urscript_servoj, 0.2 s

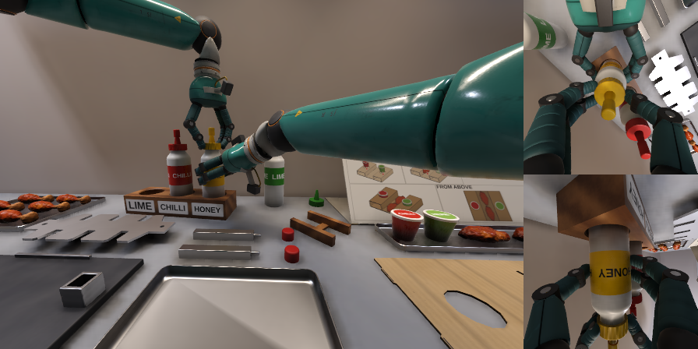R joints 96 -11 -56 41 -83 35 48, 460 416 103, 1 90 -44, -100 2 1, 50, tips 0 -35 145, 12 33 146, -12 32 146. L joints 121 96 -98 97 -72 89 -163, 461 423 184, 0 0 -100, -99 13 0, 34, tips 0 26 145, 12 -26 146, -12 -25 146. Torso joints 444. Base. Head 37 11. Camera 179 55 190, 79 59 -19, 60 -80 0
servoj([1.6773, -0.1890, -0.9818, 0.7106, -1.4427, 0.6120, 0.8454]) # right
rq_move(153) # right
set_thumb([0.000, -0.035, 0.145]) # right
set_index([0.012, 0.033, 0.146]) # right
set_middle([-0.012, 0.032, 0.146]) # right
servoj([2.1048, 1.6763, -1.7031, 1.6926, -1.2510, 1.5525, -2.8533]) # left
rq_move(187) # left
set_thumb([0.000, 0.026, 0.145]) # left
set_index([0.012, -0.026, 0.146]) # left
set_middle([-0.012, -0.025, 0.146]) # left
set_torso([0.444])
set_base([0.000, 0.000, 0.0000])
set_head([0.6403, 0.1913])

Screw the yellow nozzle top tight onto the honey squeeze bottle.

servoj([1.6782, -0.1887, -0.9806, 0.7105, -1.4410, 0.6131, 0.8440]) # right
rq_move(183) # right
set_thumb([0.000, -0.018, 0.141]) # right
set_index([0.012, 0.019, 0.144]) # right
set_middle([-0.012, 0.019, 0.144]) # right
servoj([2.1005, 1.6763, -1.7025, 1.6941, -1.2519, 1.5485, -2.8688]) # left
rq_move(216) # left
set_thumb([0.000, 0.018, 0.143]) # left
set_index([0.012, -0.019, 0.144]) # left
set_middle([-0.012, -0.018, 0.144]) # left
